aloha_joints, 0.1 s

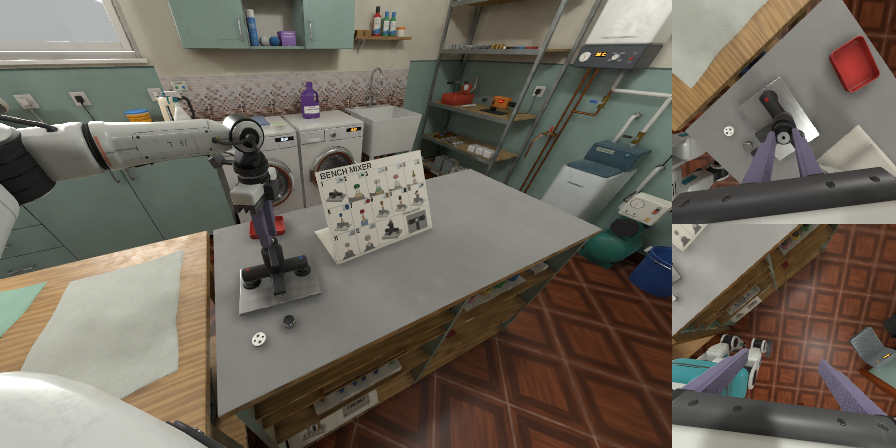R joints 10 132 23 109 -38 102 -150, 290 -332 431, 0 0 -100, 0 -100 0, 128. L joints 110 58 -111 91 -80 85 -46, 489 361 174, 0 0 -100, 97 24 0, 31. Torso joints 375. Base. Head 22 38. Camera 150 33 557, 73 30 -61, 38 -93 0
[1.913, 1.018, -1.942, 1.590, -1.398, 1.492, -0.798, 0.24, 0.169, 2.301, 0.404, 1.902, -0.672, 1.777, -2.616, 1.00, 0.375, 0.000, 0.000, 0.000, 0.389, 0.662]

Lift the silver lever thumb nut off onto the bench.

[1.906, 1.014, -1.937, 1.580, -1.394, 1.497, -1.284, 0.24, 0.169, 2.300, 0.403, 1.904, -0.673, 1.775, -2.615, 1.00, 0.376, 0.000, 0.000, 0.000, 0.387, 0.662]
